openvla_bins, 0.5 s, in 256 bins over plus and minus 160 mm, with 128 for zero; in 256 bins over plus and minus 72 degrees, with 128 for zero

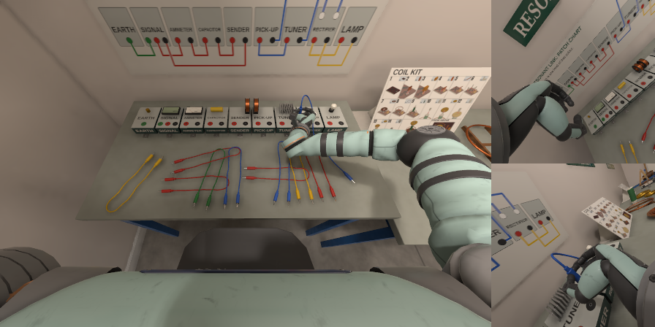R 212 -216 644, -24 -73 63, 97 -20 13, 0, tips 15 30 89, 16 47 91, 6 38 53. L -302 -271 260, 0 50 87, 0 87 -50, 11, tips 14 -22 91, 14 -56 92, 5 -37 62. Base. Head 0 55. Camera 578, 0 -50 -87

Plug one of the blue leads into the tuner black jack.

126 130 162 135 127 127 1 128 128 128 128 128 128 128 128 128 128 128 128 128 128 128 37 128 128 128 128 128 128 128 128 128 128 128 128 128 128
